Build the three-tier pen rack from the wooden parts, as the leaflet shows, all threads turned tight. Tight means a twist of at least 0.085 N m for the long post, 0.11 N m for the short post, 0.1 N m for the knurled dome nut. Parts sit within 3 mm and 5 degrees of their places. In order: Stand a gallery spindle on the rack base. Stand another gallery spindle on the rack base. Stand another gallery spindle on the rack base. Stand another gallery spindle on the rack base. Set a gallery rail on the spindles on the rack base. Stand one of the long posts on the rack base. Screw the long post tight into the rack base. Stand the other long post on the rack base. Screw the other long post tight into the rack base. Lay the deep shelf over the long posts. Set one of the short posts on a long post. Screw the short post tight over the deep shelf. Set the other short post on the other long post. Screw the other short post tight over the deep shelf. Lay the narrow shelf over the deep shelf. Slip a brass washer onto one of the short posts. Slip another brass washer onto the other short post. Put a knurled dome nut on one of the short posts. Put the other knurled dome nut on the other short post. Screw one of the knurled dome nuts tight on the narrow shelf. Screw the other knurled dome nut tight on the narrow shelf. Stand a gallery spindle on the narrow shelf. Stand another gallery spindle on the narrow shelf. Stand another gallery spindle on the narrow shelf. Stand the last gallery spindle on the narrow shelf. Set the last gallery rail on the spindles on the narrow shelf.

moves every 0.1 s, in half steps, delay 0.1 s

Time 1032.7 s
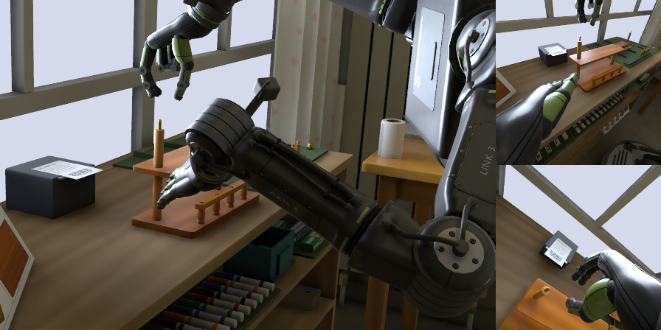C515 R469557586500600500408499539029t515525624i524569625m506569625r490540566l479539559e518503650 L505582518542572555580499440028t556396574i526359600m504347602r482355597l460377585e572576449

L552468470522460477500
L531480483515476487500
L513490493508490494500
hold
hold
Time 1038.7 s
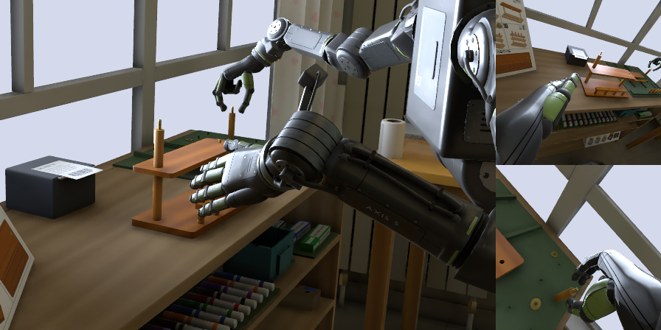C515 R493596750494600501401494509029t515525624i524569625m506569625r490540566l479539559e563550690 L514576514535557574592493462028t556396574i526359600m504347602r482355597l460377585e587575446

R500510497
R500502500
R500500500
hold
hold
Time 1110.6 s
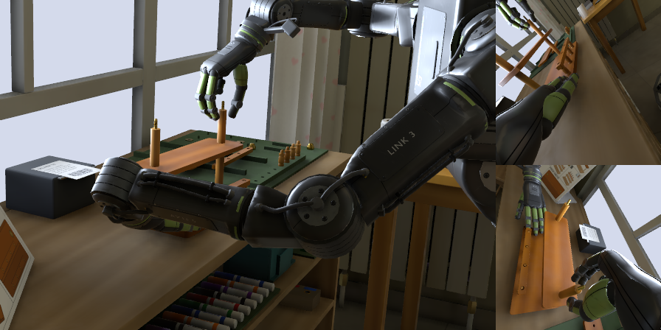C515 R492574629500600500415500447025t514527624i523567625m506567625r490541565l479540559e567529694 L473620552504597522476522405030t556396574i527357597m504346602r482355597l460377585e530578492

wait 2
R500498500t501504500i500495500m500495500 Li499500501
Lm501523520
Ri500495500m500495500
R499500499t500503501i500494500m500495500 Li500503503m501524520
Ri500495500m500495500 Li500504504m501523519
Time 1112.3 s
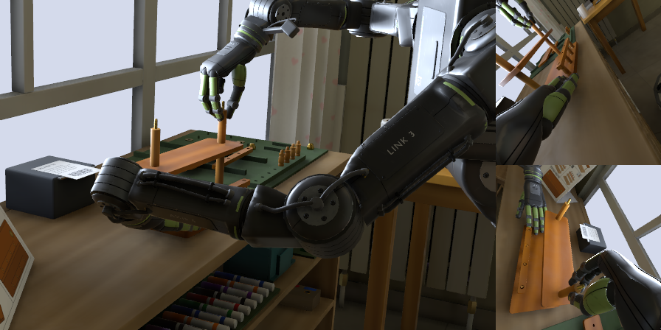C515 R491574629500600500415500447006t515535624i525557626m506555625r491540562l479540556e567529694 L472620552504597522476522406029t556396574i527357597m505347602r482355598l460377585e530578492

Rt502522491i496486494r500500497l500500498
Rl500500498 Lm500523519
Rr500501497l500500498
R500496497l500501498 Lm500524520
hold
Rr499501499 Li500500501
hold
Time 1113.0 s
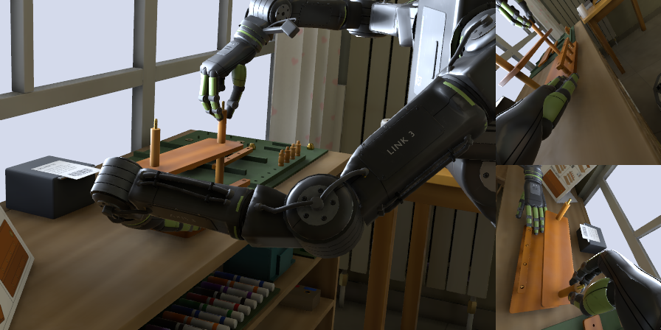C515 R491574629500600500415500447006t515536624i524558626m506555625r490541557l479541552e567529694 L472620552504598522476522406030t556396574i527356596m505347602r482355598l460377585e530578492

Li500501502m500523520
R500496497500510500500r500501499l500501499 Li500501501
R500496497500524500500e497494500 Li501500500
R501496496500534500500 Li500499500m500524520
R501498496500538500500 Li500500501
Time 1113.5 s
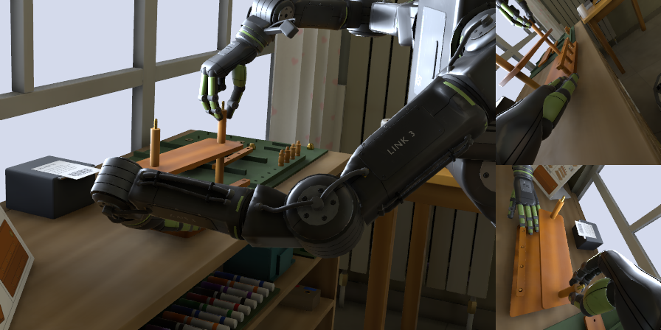C515 R491574629500600500408500460006t514536624i524557626m506556625r490542556l478542551e566528694 L472620552504598522476522405030t556396574i527356596m505346602r482355598l460377585e530578492

R500498497500538500500 Li500501501
R500498497500538500500t506525489i497485494m500489494r500501499
R500498497500538500500t507526489m500488494 Li500502501
R499498499501538499500t509528488i497485494m499486493 Li499500500
R499498499501530499500
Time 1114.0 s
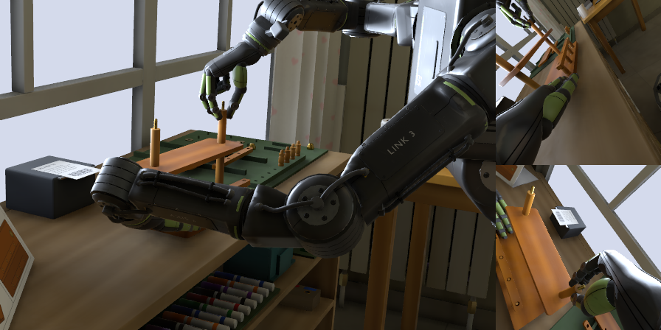C515 R491574629500600500400500494005t510536624i524555625m506557625r490543556l478542551e561529693 L473620552504598522476522405030t556396574i527357597m504346602r482355598l460377585e530578492

Rt512528488
hold
Li501501500
hold
R500496497500510500500t514528487i496486493
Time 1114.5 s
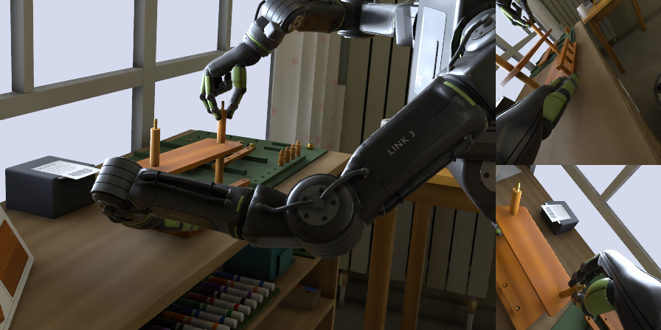C515 R491574629500600500400500500003t510537623i525554625m504556625r490543555l478542551e560529692 L473620552504598522476522405030t556396574i527357597m504346602r482355598l460377585e530578492

R500498497500524500500e479498490 Li500501501
R499498499501534501500 Li500500501
R499498499501538501500
R500498497501530499500
Rt516527487i495486493m501486492 Lm500524519
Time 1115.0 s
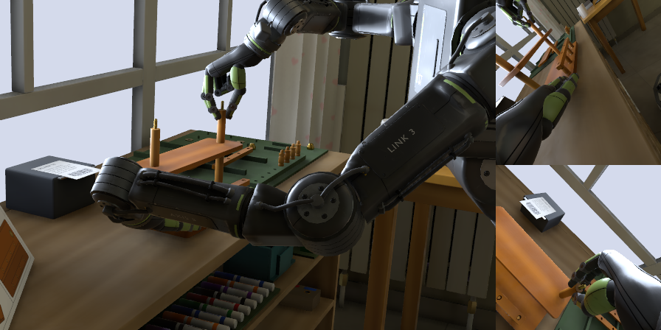C515 R491574629499600500403499526002t509538623i525554625m504556625r490543555l478542551e554530690 L472620552504597522476522405030t556396574i527356597m504346602r482355598l460377585e530578492

R499498499500504500500
R500496497500502500500
Rt517528487i495483493
hold
R499498496500502500500
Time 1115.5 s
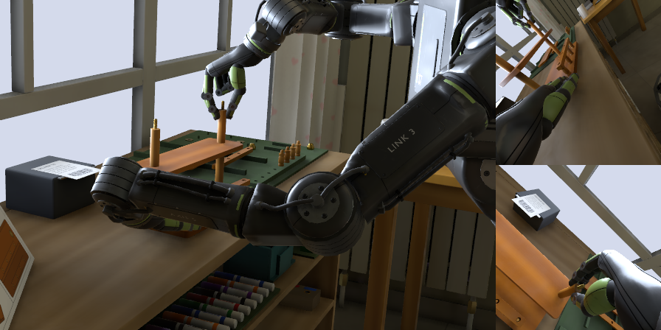C515 R491574629500600500404499528006t512536623i522558626m508556625r490543555l478542551e553530689 L472620552504597522476522406029t556396574i527357597m504347602r482355598l460377585e530578492

R500498494499514499500
R500500494499528499500e473500488
R499498493500536500500 Lm500523519
R499498493500536500500t518529486
R499498493500524500500
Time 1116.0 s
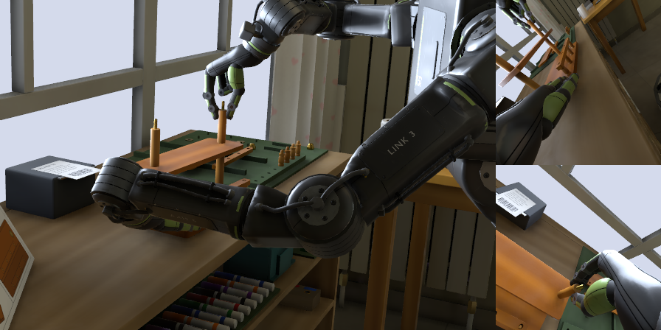C515 R491574629499600500414500551005t510536623i522557626m508556625r490543555l478542551e547531686 L473620552504597522476522406030t556396574i527356597m504347602r482355598l460377585e530578492

hold
Li499500500
Ri498479491m498495498
Rt512522491i499484493m499497499 Lm500523519
Rt505509498i501493498m500499500
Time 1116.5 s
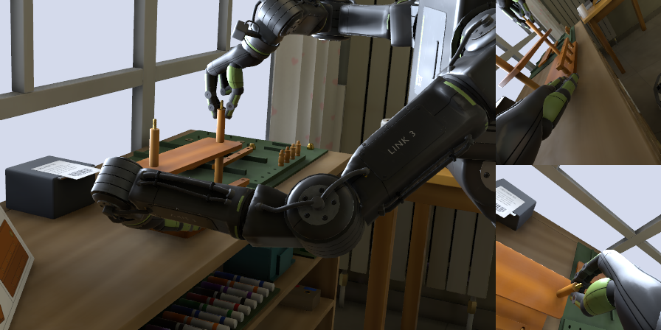C515 R491573630499600500416499554000t515539623i519560626m506547621r490543555l478542551e545531685 L472620552503597522476522405030t556396574i526356597m504347602r482355598l460377585e530578491

R498500490499494499500t498497500i503500500m501502500 Li501500500
R497502489499460499500t497495500i501502500m501504500
R498502490499422499500t498493500i500503500m501506500 Lm501522519
R503498494499402499500t501489501i501508499m501516503r500499502l500500502
R503498494499398499500t502492501i502506498m502521505r500498506l501498505
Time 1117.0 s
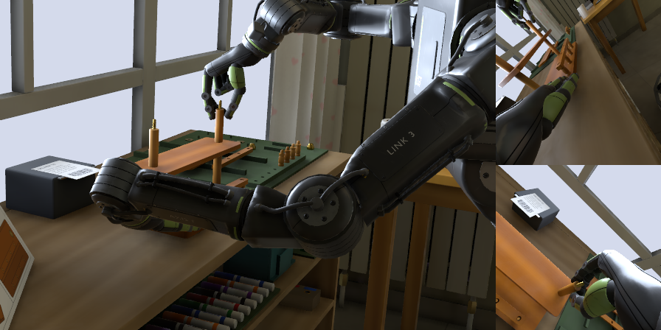C515 R491574629501600501401501510012t513531623i521566627m506551619r490543556l478542551e557530691 L472620552504597522476522406030t556396574i527356597m504347602r482355598l460377585e530578491

R500496494497402500500t502496501m501523506r500499505l501497505
R500496494497408500500i501500499m499518504r500499507l501498505
R499498499499436501500i501498500m499503502l500500503
R500498500499470501500m499495500r500499504l500500502
Rm500493500l500500502
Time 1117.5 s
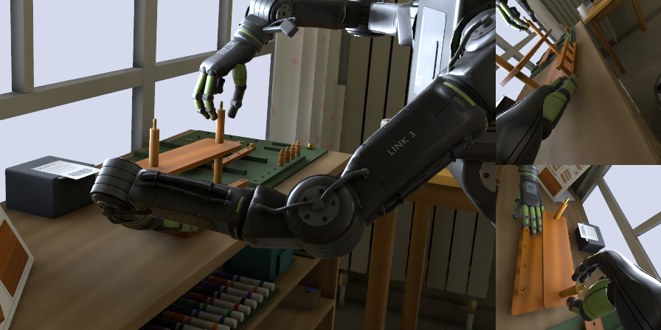C515 R491573629500600500415500447027t515527624i524568625m506571626r490540565l479540558e566529694 L472620552504597522476522405030t556396574i527356597m504347602r482355598l460377585e530578491

Ri500499500
Rm500498500r500500501
Rl500499501
R500500500
R500502500
hold
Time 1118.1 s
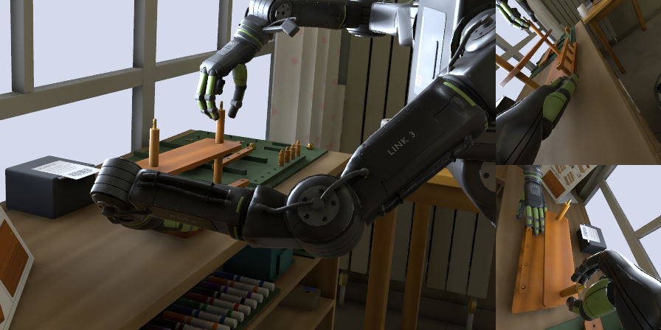C515 R491573629500600500415500447024t515527624i524567625m506567625r490540566l479539560e566529694 L472620552504597522476522405030t556396574i527356597m504347602r482355598l460377585e530578491

hold
R500498500
R497498500
R494498500
hold
hold
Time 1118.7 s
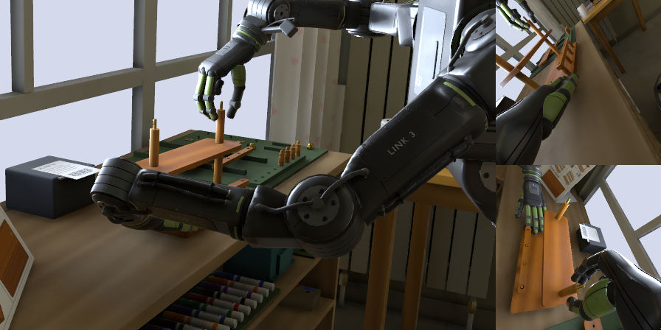C515 R490574629500600500415500447024t515527624i524567625m506567625r490540566l479539560e566529694 L472620552504597522476522405030t556396574i527356597m504347602r482355598l460377585e530578491

Rt500505500i500496500m500495500
hold
Rt500505500i500496500m500494500
Rt500505500i500495500m500494500 Lm501523519
Rt500504500m500494500
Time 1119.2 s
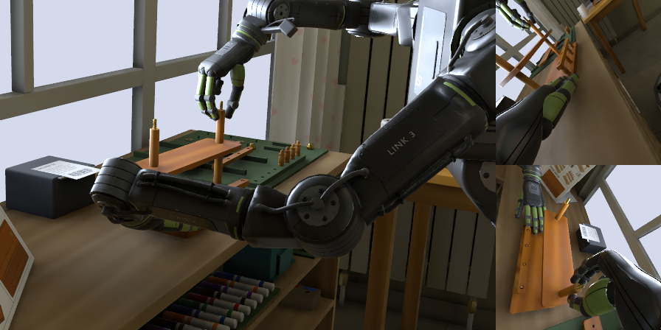C515 R491574629500600500415500447012t515534625i524561625m506559626r490540566l479539560e566529694 L472620552504597522476522405030t556396574i527356597m504347602r482355598l460377585e530578491

Rt500505500i500495500m500494500
Rt501505498i500498499m500497498
Rt502516494i499493497m499493496r500500498l501501498 Lm501522518
Rt503526489i498488495m499489493r500500497l501500497
Rt503528487i497486494m499488493
Ri497486495r500500497l501500497
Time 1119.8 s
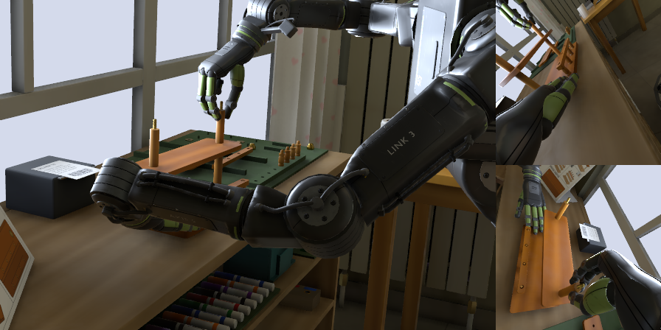C515 R491574629500600500415500447005t515537624i524559625m506555624r491540563l479539557e566529694 L472620552504597522476522406030t556396574i527356597m505347602r482355598l460377585e530578492

Ri497485495m500489495r500500497
Rl500500497
Rt503526488i497485494r500500497l500500498 Lm500521518
hold
R501498496500502500500r499500497l500501498
R501498496500516500500
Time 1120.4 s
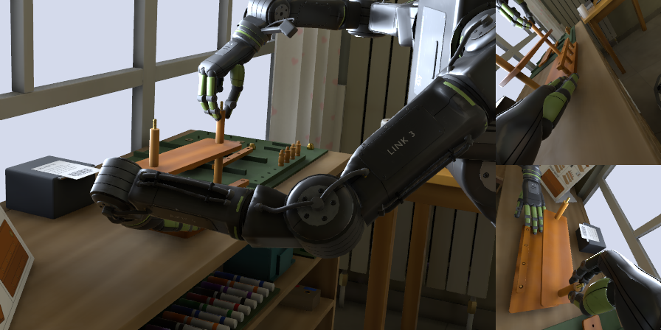C515 R490574630500600500415500447005t516537624i525559625m507555625r491540559l479539554e566529694 L472620552504597522476522406030t556396574i527356597m505347602r482355598l460377585e530578491

R501498496500530500500e494490500 Lm500521518
R501498496500536500500t502527488r500501499l500501499
R501498496500538500500
R500500494500538497500
R500500494500538497500t505527488m498488494r500501499l500501499
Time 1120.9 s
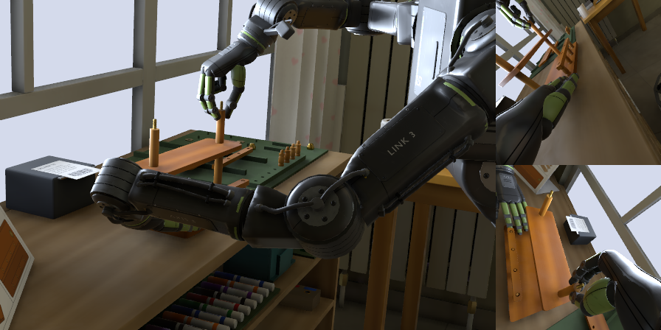C515 R491574629499600500404499473005t513537624i525558625m507556625r490541557l478541552e564528694 L472620552504597522476522405030t556396574i527356597m504347602r482355598l460377585e530578491

R499500496500538500500
R499500496500536500500t508527488i496488495m498487493r500501499
R499498499500524500500
Rt512526488m500487493r500502499 Lm501521518
hold
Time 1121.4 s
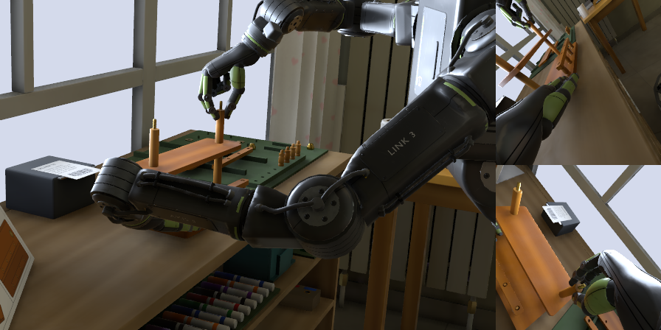C515 R491574629500600499400500500003t509538623i524557624m504555624r490542556l478542551e560529692 L472620552504597522476522405030t556396574i527356597m504347602r482355598l460377585e530578491

hold
R500498497500516500500
R499498496500532500500t513526488i496486494
R499498496501538499500
R499498496503536500500t515526488m500488494
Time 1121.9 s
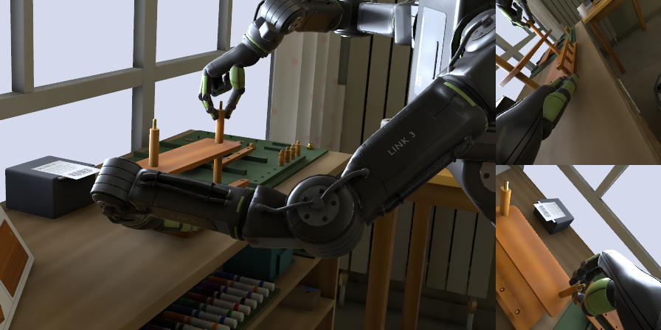C515 R491574629500600499402500518003t508538623i524557625m505556625r490543556l478542551e555529690 L472620552504597522476522405030t556396574i527356597m504347602r482355598l460377585e530578491

R499498496501524501500
hold
Rt518527488
hold
R500498497501504499500
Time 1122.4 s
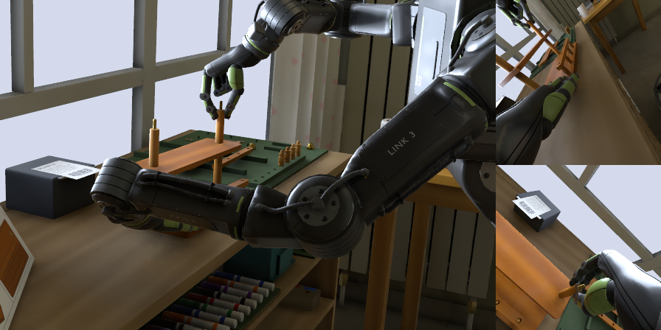C515 R491574629499600500404499527003t508538623i524556624m505556625r490543556l478542551e553530689 L472620552504597522476522405030t556396574i527356597m504347602r482355598l460377585e530578491

R499498496501516499500t520527487
R499498496500528500500
R499498496500522500500
hold
hold
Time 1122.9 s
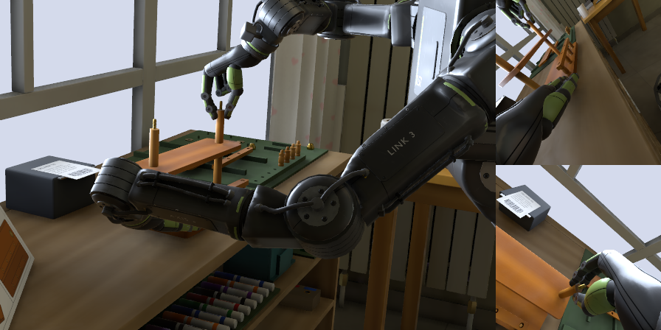C515 R490574629499600500408499540003t508538623i524556624m505556625r490543556l478542551e548530687 L472620552504597522476522405030t556396574i527356597m504347602r482355598l460377585e530578491

Rt514521492i498490496m500489495
Rt506507498i499496498m500496498
Rt500499500i500501500m500501500
Rt500497500i500504500m500503500
Rt501495500i500506500m500505500
Rt505488501i501513501m500512500r500498504l501498502
Rt508487501i500509501m501512500l501497503
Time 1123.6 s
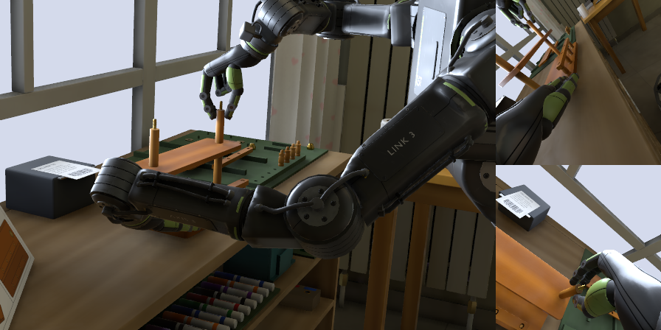C515 R490574628500600500409499540012t507533623i524561624m505561625r490543556l478542551e548530687 L472620552504597522476522405030t556396574i527356597m504347602r482355598l460377585e530578491

Rt506492501m501507500r500498507l500499504
Rt503498500m501501500l500499503
Rl500500502
Rt501502500r500500502l500500502 L504516496
R500496500r500500502l500500502 L504500496
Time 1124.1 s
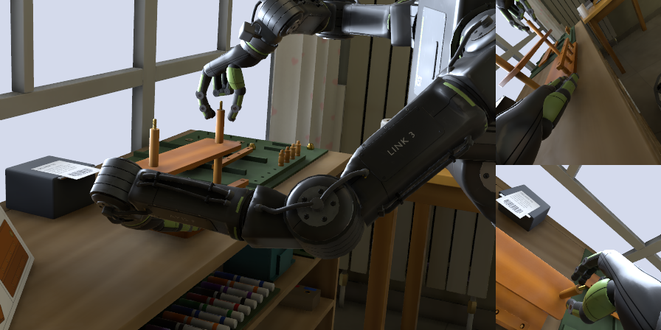C515 R490574628500600500409500541030t514524624i524569625m506569625r490541563l478539556e548530687 L472620552504597522476522405030t556396574i527356597m504347602r482355598l460377585e530578491

R500490500 L503480494m501520518
R501480499r500500502l500500502 L500460489
R503474497 L494446477490498499500m501517513
R504472496500500500500l501500502 L488440452490486490500m500510507
R503474497 L489436431489470480500m499492494
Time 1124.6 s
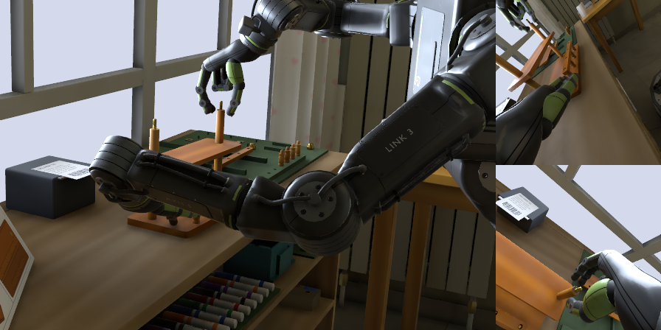C515 R490570629500600500409500541028t515525624i524569625m506569625r490540566l478539559e548529687 L472611549505598517478517404020t556396574i527356597m505367620r482355598l460377585e528575488

L518438428488452469500m499484488
R503494497 L550440434491440458500m499484486
R504498499 L570444443497436452500m500491491
L576446446502434452500m500495494e569512422
L580448447508434452500m500495495
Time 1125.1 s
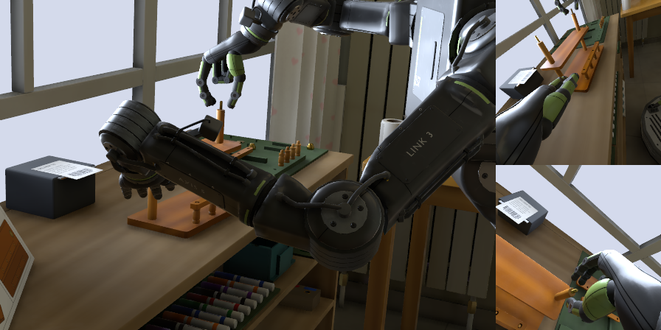C515 R490568628500600500409500541028t515525624i524569625m506569625r490541566l479539560e548528687 L482595531530593519531509405028t556396574i527356597m504351606r482355598l460377585e540576469

R501498499 L580448447514434452500
L582450445519436455500
L582450445524438459500
L575456453525444466500
L565462460525450471500
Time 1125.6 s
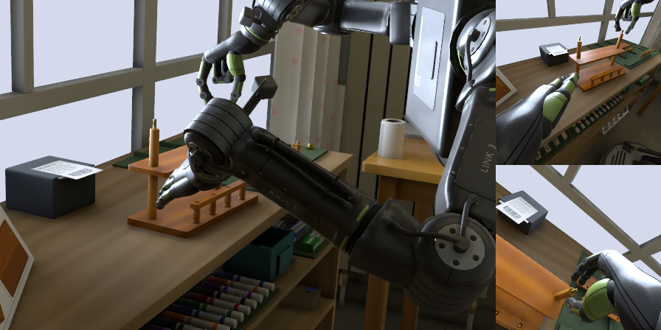C515 R490568628500600500409500541028t515525624i524569625m506569625r490541566l479539560e548528687 L504581518543572555580498440030t556396574i527356597m504346602r482355598l460377585e570576449

L551472468521462479500
L535480478515474487500
L518490490508488491500
L506496497
hold
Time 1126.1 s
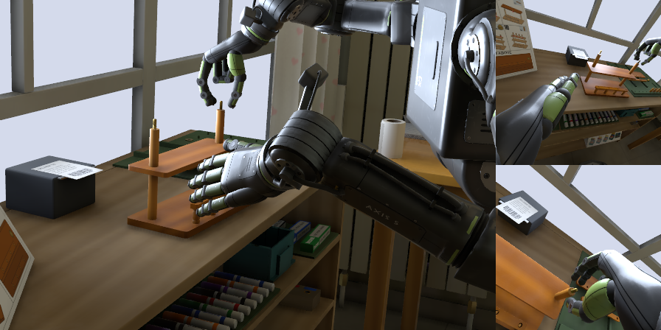C515 R490568628500600500409500541028t515525624i524569625m506569625r490541566l479539560e548528687 L514576513535557574592493462030t556396574i527356597m504346602r482355598l460377585e587574445

L500500500500500500500
hold
hold
hold
hold
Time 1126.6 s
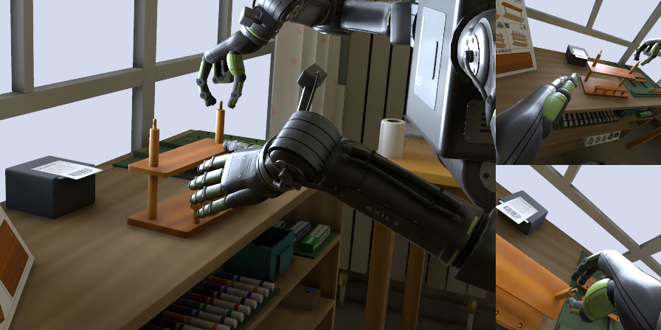C515 R490568628500600500409500541028t515525624i524569625m506569625r490541566l479539560e548528687 L514576513535557574592493462030t556396574i527356597m504346602r482355598l460377585e587574445

hold
L500498503
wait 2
L503500500
hold
Rt500499501i500502501
Rt500491502i499511502m500506501r499500503l500499501
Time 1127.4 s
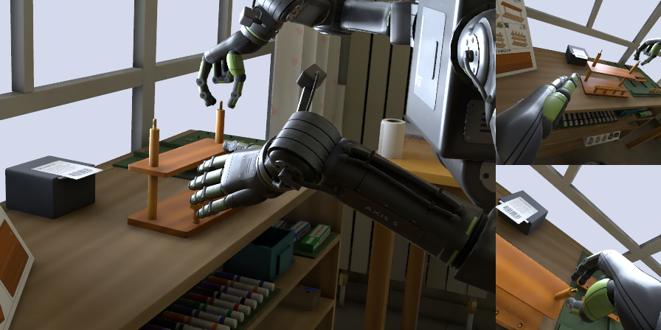C515 R490568628500600500409500541029t515525624i524569625m506569625r490541566l479539560e548528687 L514576513535557574592493462030t556396574i527356597m504346602r482355598l460377585e587574445

Rt500478502i499522502m499518502r499501525l501497513
Rt500470500i497531499m498528502r496526551l499509537
Rt500471497m498529500r494558551l495541547
Ri498515497m498521498r498560530l491566529
Ri499506498r501543506l491556506
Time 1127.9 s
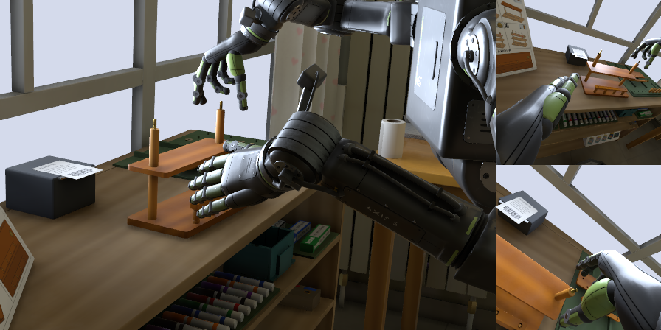C515 R490568628500600500409500541093t515493624i521601626m505599627r485577622l476560606e548528687 L514576513535557574592493462030t556396574i527356597m504346602r482355598l460377585e587574445

Rr502518498l498530493
Rr501508499l501509495
R500490508t500510502i500495501m500489500r500497499l502497502
R497478525i500495501m500489500r500490500
R493480550t500508501m500496500
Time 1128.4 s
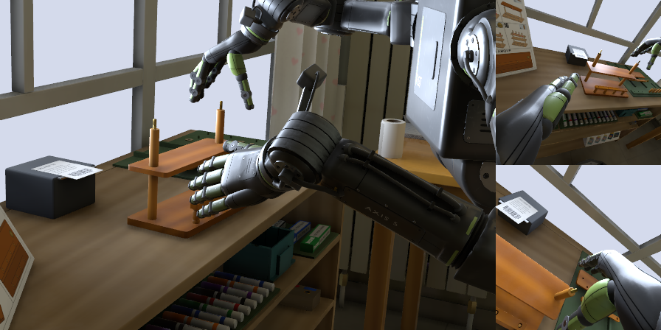C515 R490566630500600500409500541087t515495625i521598627m504598626r487601622l473598605e549527688 L514576513535557574592493462030t556396574i527356597m504346602r482355598l460377585e587574445

R489498571t500503500m500498500
R488520586499498499500
R488538589t500499500i501507498m500501500
R491538569t500507501i500504499m500499500
R496520533t500501500i500505499
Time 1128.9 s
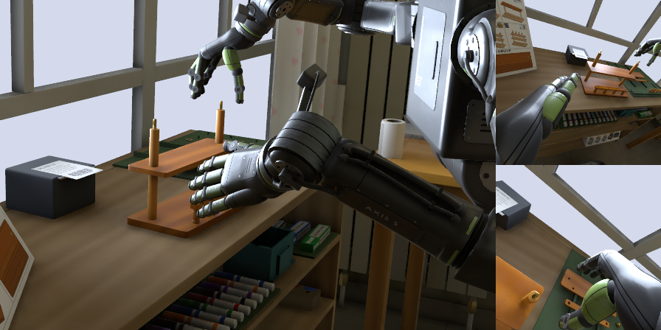C515 R487570649501600500408501540084t515498625i521596627m504597626r487596622l473597606e565528694 L514576513535557574592493462030t556396574i527356597m504346602r482355598l460377585e587574445

Ri500502499
Rt500497499
Ri500499499
Ri500498499
Ri500497500
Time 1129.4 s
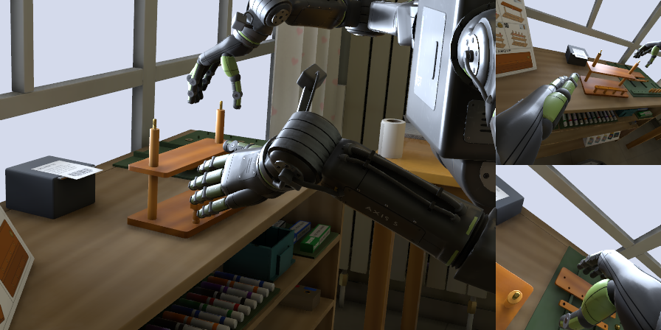C515 R486572652500600500408501540083t515499624i521597626m504596626r487596622l473597606e566528694 L514576513535557574592493462030t556396574i527356597m504346602r482355598l460377585e587574445

R500498500501500501500t501510501i500497501m500497500
R494496497501498501500t501500500i500499500m500499500
R489492494503494503500t500498500
R482490493503492503500
R476488493503490506500e484510493
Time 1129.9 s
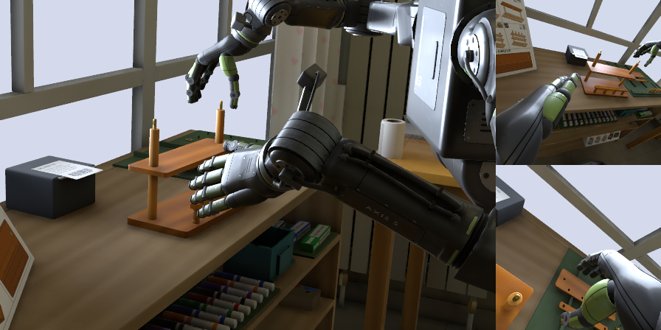C515 R484571651499600501407499537080t515500625i521595626m504595626r487596622l473597606e564528694 L514576513535557574592493462030t556396574i527356597m504346602r482355598l460377585e587574445

R472486492503490506500e480516492
R469486489504488507500e480526492
R466486489504486507500e477530489
R463488489504486507500e476534487
R462488493503488508500e476538485
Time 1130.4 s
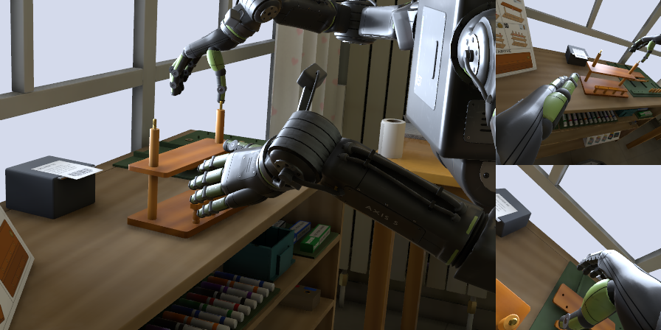C515 R474568648493600504404492526082t515498625i521595625m504595626r487596622l473597606e558535691 L514576513535557574592493462030t556396574i527356597m504346602r482355598l460377585e587574445

R463492498500490508500e481544485
R466498506499490507500e484550482
R469504514500492506500e490554482
R473510524500496506500e496560479
R479518533499500504500e504564479
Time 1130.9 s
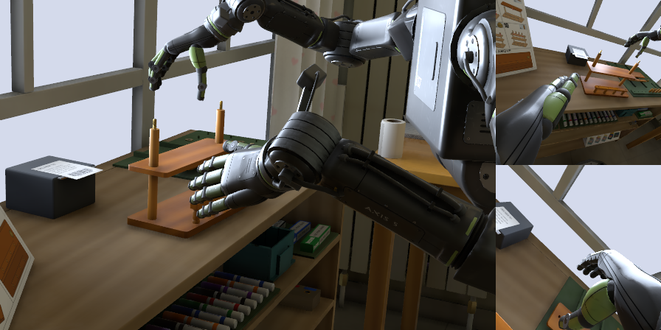C515 R466567650487599504403487518082t515498625i521595625m504595626r487596622l473597606e555549686 L514576513535557574592493462030t556396574i527356597m504346602r482355598l460377585e586574445

R488528544496502501500e510564479
R495536554496506499500e515564479
R506544562497508497500e522562477
R515550568499510496500e528558477
R523556573499512493500e532554478
